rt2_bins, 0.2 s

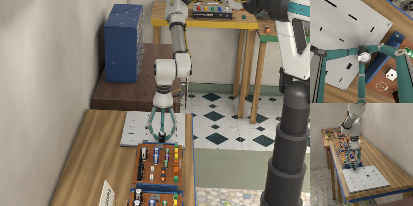R 277 -419 28, 0 0 -100, 70 71 0, 21, tips 0 -12 197, 18 9 199, -15 10 199. Base. Camera 1445 790 1033, -61 -65 -45, -74 67 2

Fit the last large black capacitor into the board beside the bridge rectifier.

0 129 129 128 119 138 126 175 128 127 129 127 129 128 128 128 128 128 128 128
